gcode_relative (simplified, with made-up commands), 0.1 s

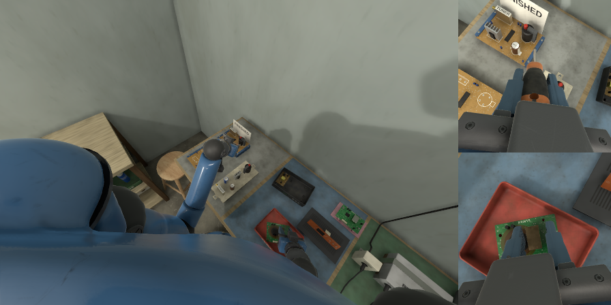R 265 -191 852, 61 7 -79, 11 -99 0, 32. L 524 137 1027, 67 -12 -73, -17 -99 0, 33. Base. Camera 98 21 1622, 54 17 -83, 30 -95 0

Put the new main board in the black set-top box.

T1 G91 G1 X21.3 Y-9.9 Z7.1 A0.0 B0.0 C-3.6 S31.9
T2 G91 G1 X0.0 Y0.0 Z0.0 A0.0 B0.0 C0.0 S23.0
